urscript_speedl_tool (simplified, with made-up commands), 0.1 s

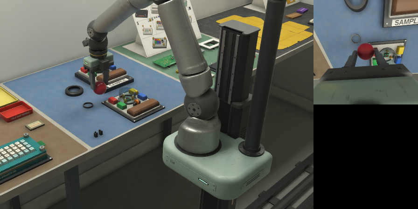R -201 787 1508, -1 100 0, 71 0 70, 53. Base. Camera 883, 2 50 87, 100 -3 0

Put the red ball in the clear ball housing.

speedl(in_tool([-0.130, 0.207, -0.045, 0.00, 0.00, 0.00]), a=5)
rq_move(144)
set_base([0.000, 0.000, 0.00])
